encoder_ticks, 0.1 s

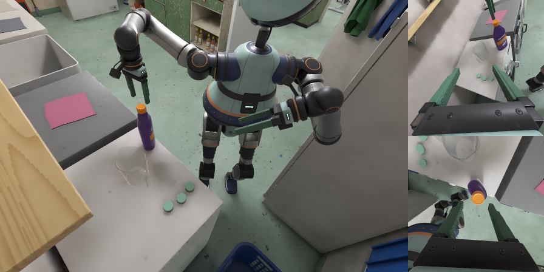R joints 59 128 -38 123 -59 100 38, 189 -458 301, 0 1 -100, -53 -85 -1, 60. L joints 73 5 -34 94 -92 87 -44, 406 -109 398, -5 -85 -52, -86 30 -42, 80. Torso joints 389. Camera 799 -258 829, -63 7 -78, 2 100 7
2717,3510,1611,3446,1373,3187,2476,60,2875,2103,1659,3123,999,3034,1553,80,389

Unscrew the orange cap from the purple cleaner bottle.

2721,3512,1604,3449,1371,3182,2474,60,2876,2103,1660,3121,999,3034,1553,80,389
